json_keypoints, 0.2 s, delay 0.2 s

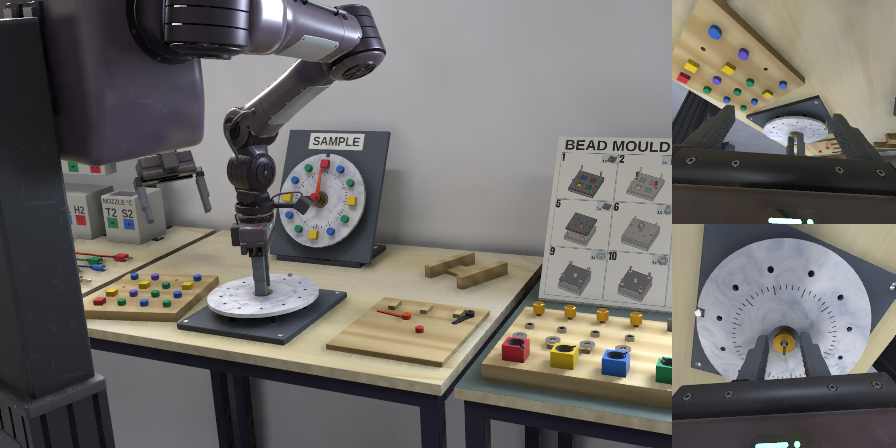R 347 93 56, 0 0 -100, -72 -70 0, 35. L 369 378 144, -14 -53 -84, 97 -26 0, 110. Base. Camera -530 -1083 571, 65 71 -27, 73 -68 -7
{"right": {"points": [347.1, 92.6, 176.1, 366.3, 111.8, 56.0, 326.9, 73.3, 56.2]}, "left": {"points": [386.3, 441.7, 244.8, 431.8, 361.8, 144.0, 306.4, 395.2, 144.4]}, "base": [0.0, 0.0, 0.000]}

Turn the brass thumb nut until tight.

{"right": {"points": [347.4, 92.6, 176.4, 354.0, 99.5, 56.3, 339.6, 85.4, 56.4]}, "left": {"points": [386.2, 441.7, 244.7, 431.7, 361.9, 143.9, 306.3, 395.2, 144.4]}, "base": [0.1, 0.0, 0.000]}
